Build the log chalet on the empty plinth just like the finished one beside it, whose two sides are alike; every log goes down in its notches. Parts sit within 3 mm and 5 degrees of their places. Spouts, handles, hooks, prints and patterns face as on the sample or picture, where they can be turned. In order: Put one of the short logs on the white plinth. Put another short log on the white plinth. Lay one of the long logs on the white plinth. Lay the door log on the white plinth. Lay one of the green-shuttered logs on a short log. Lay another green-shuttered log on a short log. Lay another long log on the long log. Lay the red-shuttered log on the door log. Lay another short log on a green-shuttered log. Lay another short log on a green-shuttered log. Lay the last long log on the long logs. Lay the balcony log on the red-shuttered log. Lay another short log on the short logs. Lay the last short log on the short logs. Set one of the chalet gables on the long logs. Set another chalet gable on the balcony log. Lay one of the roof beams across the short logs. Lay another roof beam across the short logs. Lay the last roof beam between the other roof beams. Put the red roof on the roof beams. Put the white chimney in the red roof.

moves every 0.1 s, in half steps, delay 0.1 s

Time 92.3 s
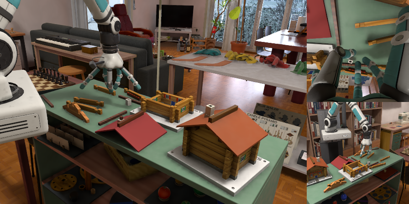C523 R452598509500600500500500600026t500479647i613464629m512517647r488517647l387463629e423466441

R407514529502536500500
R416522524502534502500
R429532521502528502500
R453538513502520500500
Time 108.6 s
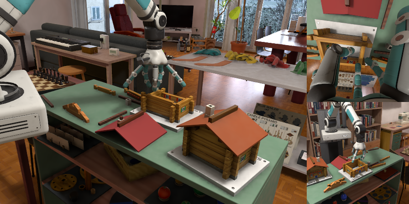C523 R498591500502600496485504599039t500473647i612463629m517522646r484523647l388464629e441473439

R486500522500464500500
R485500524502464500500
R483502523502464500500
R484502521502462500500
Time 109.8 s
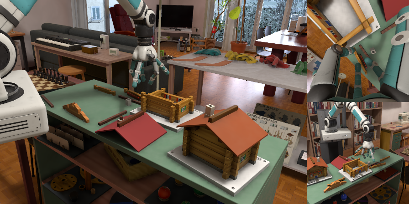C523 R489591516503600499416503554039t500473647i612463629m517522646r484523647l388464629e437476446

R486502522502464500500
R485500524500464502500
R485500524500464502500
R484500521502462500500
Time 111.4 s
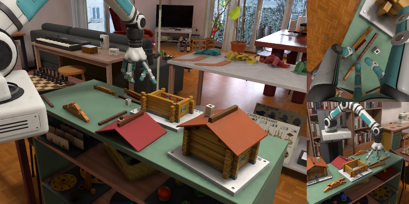C523 R478598536500600500413501450039t500473647i612463629m517522646r484523647l388464629e435486457

R495532505500470500500
R497538504500480500500
R498544502
R498536500502498500500
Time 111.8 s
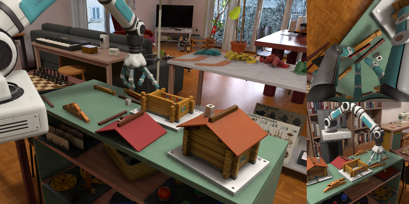C523 R477607538500600499424499435039t500473647i612463629m517522646r484523647l388464629e436492461

R498524498
R498512498
hold
hold
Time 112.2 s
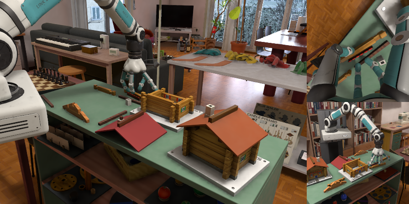C523 R477610538500600500424500435039t500473647i612463629m517522646r484523647l388464629e437493461

hold
R501508496
R501516496
R500522498
R498522498
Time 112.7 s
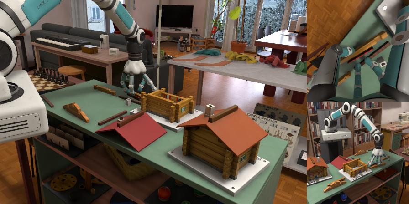C523 R477612538500600500424500435039t500473647i612463629m517522646r484523647l388464629e437494462

R498518498
R498514498t500502500m499500500r501499500
R500510498t500505500m497497500r503496500
R500506498m495494500
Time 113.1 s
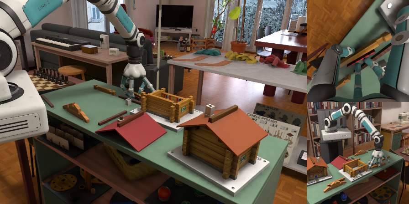C523 R477616538500600500424500435038t500474647i612463629m516522646r484522647l388464629e437496463

Rt500505500m497497500r503496500
Rt500505500m497496500r503496500
Rt500502500m498496500r503496500
Rt500509495i498501502m495493496r504493496l502501502
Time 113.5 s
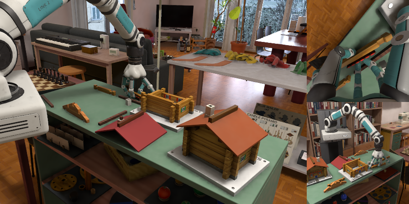C523 R477616538500600500424500435028t500479647i612463629m513518647r488518647l388464629e438497463

R498498498t500517489i495502504m491487491r508487491l506502505
R498486498t500519488i494502505m491486490r509487490
R499466496i494502505m493487492r507488492l506502505
R501438496500502500500t500521488i494502505m494484492r506485492l506502505
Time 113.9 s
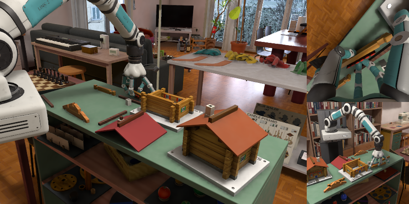C523 R477613538500600500424500435022t500480646i607465634m508516644r492517644l393465634e437495462

R503420494500506500500t500523486i494502505m495482491r505483492l506502505
R505430493500518500500t500524485i494502504m495481490r505482491l506502504
R510450490500530500500i494502504r504483491l506502504
R513468488500536500500t500523486i493502504m496482490r503483491l507502504
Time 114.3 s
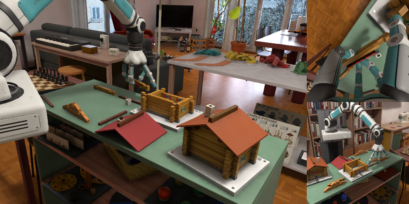C523 R478600537500600500418500442021t500480646i601467639m508516645r493516645l399468639e436489459

R513476488500538500500t500522487i493502504m497482491r502484492l507502504
R513482486500538500500i493502504r501484492l506502504
R515484487500538500500t500521487i494502503m498483491l506502503
R517486485500538500500i495502503m499483492r500484493
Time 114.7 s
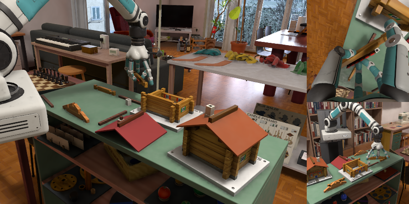C523 R481594535500600500405500468021t500480646i593470643m508515645r492516644l406470643e436486456

R519486485500538500500l502500501
R520490483500536500500m500483492r500484493l502500500
R520494483500536500500r499484493
R520496482500538500500
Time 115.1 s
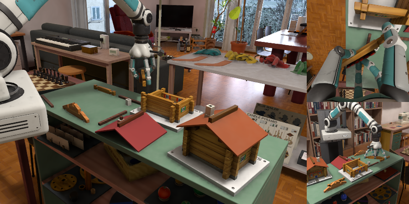C523 R486592531500600500400500499021t500479646i589471645m508515645r492515644l411471645e438484454

R520496482500538500500
R520496482500538500500m501483493r498484494
R520498482500538500500
R520500483500536498500
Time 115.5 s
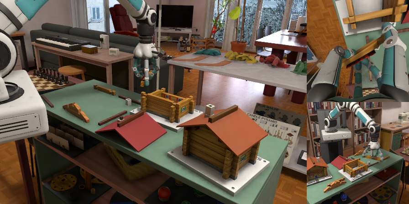C523 R490591528500600500404500528021t500479646i589471645m508515645r491515645l411471645e439484452

R520500483500536498500m502483493r497484494
R520498482500538500500
R522498482500538500500m504483493r496485494
R522500484500536500500
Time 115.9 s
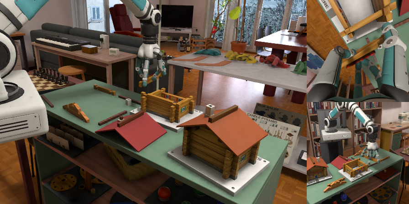C523 R495591525501600500416500554021t500479646i589471645m509515645r491515645l411471645e441483450

R520500482500536500500
R520498482500538500500
R520498482500538500500m504483494r495485495
R520500483500538500500
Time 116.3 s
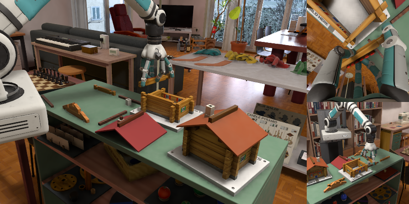C523 R499591522500600500432500573021t500479646i589471645m509515645r491515645l411471645e443483449

R522500484500538500500
R522498482500538500500m505483493r494485495
R520498482500536500500
R520498483500536500500t500521487m506483493r493485495
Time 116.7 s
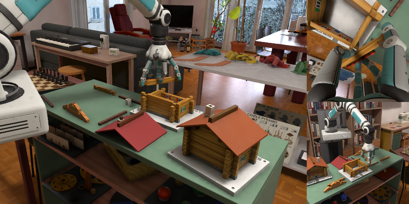C523 R504591518500600500455500589022t500479646i589471645m510515645r490515645l411471645e445484448

R520500483500538500500m506484494
R520500482500538500500t500522487
R520500482500536500500t500523486m502484493r498485494
R522500482500536500500t500525485m499483492r501485493
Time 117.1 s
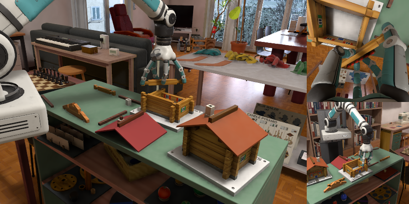C523 R508590515500600500482500598025t500478646i589471645m514514646r486514646l411471645e447484447

R522500482500538500500r502484493
R520500482500538500500m498483492
R520500483500538498500
R520500482500538498500
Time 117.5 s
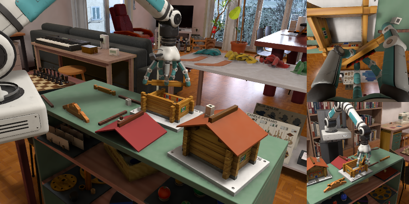C523 R513590511500600500514500599025t500478646i589471645m514514646r486514646l411471645e449485445

R520502482500536500500t500524485r502485492
R522504482500536500500
R520504483500538500500
R518506483500536500500
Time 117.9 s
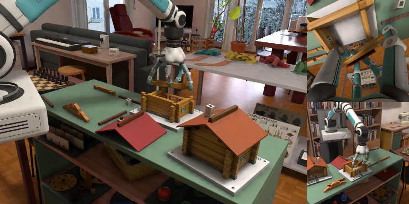C523 R518591508500600499538500592025t500478646i589471645m514514646r486514646l411471645e451485444

R517508485500532500500m497484491r503485492
R514510489500526500500
R510510490500520500500
R506512491500512500500t500525484m496483491r504485492
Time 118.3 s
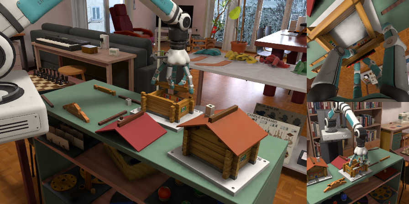C523 R521593506500600499559501581025t500478646i589471645m513514645r487514646l411471645e454487443

R505514493500506500500
hold
Rt500526484m495483491r505484492
hold
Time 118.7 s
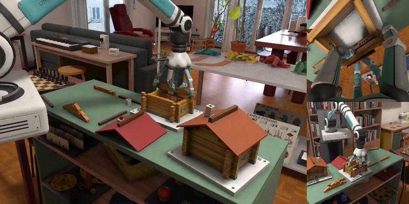C523 R522595505500600499561501579025t500478646i589471645m513514645r487515646l411471645e455488444

hold
R500504498502502498500
R500506498502506498500
R500510498t500525484m494483491r505484491
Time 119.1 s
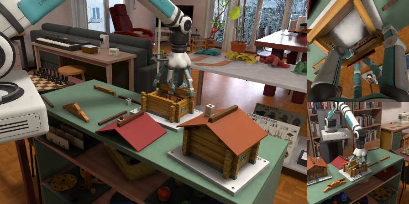C523 R522595505500600500563500578025t500479646i589471645m513514646r487515646l411471645e454488443

R500512500500502498500
R500514500
R498516498t500519489m495488493r505488494
R501512496t500507497m498496498r501496498
